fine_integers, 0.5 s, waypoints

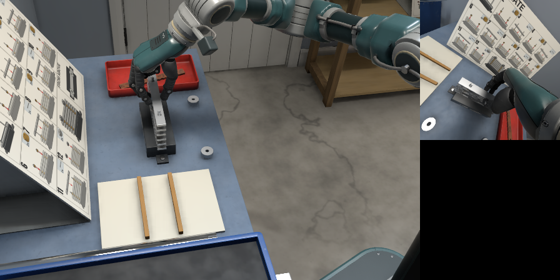R 447 -478 105, 1 2 -100, 91 -42 0, 16, tips 15 30 125, 24 61 126, 7 61 125, -10 42 56, -22 42 51. Camera 825 211 782, -42 -56 -72, -82 57 5
44661,-47764,10527,-26353,-16916,-253,1635,1479,2960,12462,2394,6064,12631,658,6124,12550,-1011,4172,5624,-2176,4153,5097

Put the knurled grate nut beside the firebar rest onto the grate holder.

44654,-47768,10519,-26347,-16910,-250,2896,1476,2437,12462,2370,6893,12526,659,6839,12545,-1008,4064,6037,-2175,4053,5395
